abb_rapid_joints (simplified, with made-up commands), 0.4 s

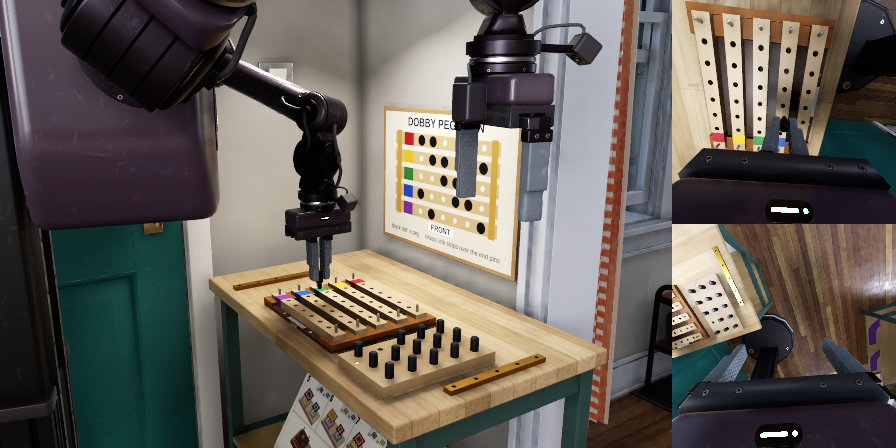R joints -41 134 58 123 -77 30 161, 399 -193 1131, 0 0 -100, 0 -100 0, 110. L joints 94 72 -116 125 -70 -12 -115, 342 289 905, 0 0 -100, -97 -25 0, 12. Torso joints 789. Base. Camera 69 -727 1252, 28 93 -24, 96 -29 -1
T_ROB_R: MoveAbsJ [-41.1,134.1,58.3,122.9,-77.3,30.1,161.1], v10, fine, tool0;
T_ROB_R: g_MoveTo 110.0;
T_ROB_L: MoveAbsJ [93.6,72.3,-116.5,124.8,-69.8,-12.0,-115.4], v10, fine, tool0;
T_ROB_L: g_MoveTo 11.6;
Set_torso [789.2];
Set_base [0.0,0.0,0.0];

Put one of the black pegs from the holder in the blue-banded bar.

T_ROB_R: MoveAbsJ [-41.2,134.2,58.3,122.7,-77.3,30.1,161.0], v10, fine, tool0;
T_ROB_L: MoveAbsJ [91.9,80.6,-117.4,121.7,-67.7,-12.9,-126.9], v150, fine, tool0;
T_ROB_L: g_MoveTo 6.3;
